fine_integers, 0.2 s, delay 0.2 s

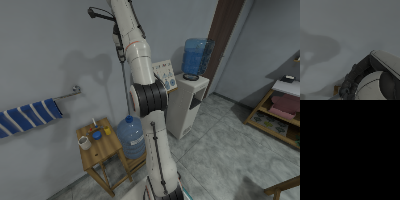R 643 -155 535, 0 0 -100, 93 -37 0, 5, tips 22 52 177, 34 82 178, 9 76 178, -15 61 79, -31 59 72. Base. Camera 11 103 698, 64 -48 -60, -60 -80 0
64335,-15493,53483,26003,17619,-99,548,2165,5195,17652,3412,8196,17807,919,7551,17780,-1467,6103,7937,-3116,5932,7236,0,0,0

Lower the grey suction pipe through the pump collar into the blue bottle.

64052,-15220,54250,25997,17611,-96,0,2415,6196,17354,3176,7238,17512,929,7505,17763,-1500,6147,7860,-2996,5836,7289,1,-12,1
